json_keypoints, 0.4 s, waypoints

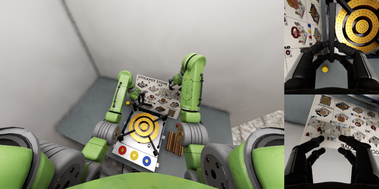R 531 -230 317, 27 -2 -96, 7 100 0, 34, tips 18 -25 146, 18 25 146, -18 25 146, -18 -25 146. L 479 15 188, -13 -32 -94, -91 41 -1, 5, tips 19 11 146, 18 -10 146, -18 -10 146, -18 11 146. Base. Head 0 55. Camera 106 -1 835, 57 0 -82, 0 -100 0
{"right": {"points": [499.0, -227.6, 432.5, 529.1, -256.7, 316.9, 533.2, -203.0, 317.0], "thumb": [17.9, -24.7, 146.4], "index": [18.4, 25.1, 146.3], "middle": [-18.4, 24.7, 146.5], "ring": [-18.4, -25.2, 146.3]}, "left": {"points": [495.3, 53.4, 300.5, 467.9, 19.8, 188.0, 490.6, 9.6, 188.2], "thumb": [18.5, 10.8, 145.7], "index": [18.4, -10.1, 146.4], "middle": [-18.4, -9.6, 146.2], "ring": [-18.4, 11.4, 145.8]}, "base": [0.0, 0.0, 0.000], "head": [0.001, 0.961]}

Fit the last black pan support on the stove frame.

{"right": {"points": [498.6, -227.5, 432.6, 528.8, -256.8, 317.0, 532.8, -202.8, 317.1], "thumb": [17.9, -24.8, 146.4], "index": [18.4, 26.0, 146.6], "middle": [-18.4, 25.5, 146.6], "ring": [-18.4, -25.3, 146.3]}, "left": {"points": [486.4, 55.9, 282.4, 476.7, 58.1, 162.4, 487.2, 41.0, 162.9], "thumb": [18.4, -20.0, 126.0], "index": [18.4, 32.9, 114.1], "middle": [-18.4, 31.2, 115.0], "ring": [-18.4, -31.2, 114.7]}, "base": [-0.1, 0.0, 0.000]}
